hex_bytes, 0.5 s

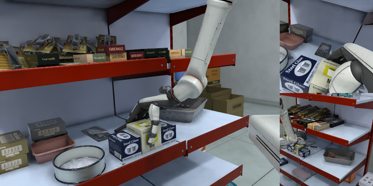R -20 322 820, -42 91 -8, -58 -19 79, 119, tips 21 -3 176, 30 147 177, 6 128 178, -17 127 172, -39 140 150. Camera 390, -1 19 98, 100 5 0

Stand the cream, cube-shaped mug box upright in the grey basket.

80080080080080080029780080080080080080080179A8008017998007FE7BA81F
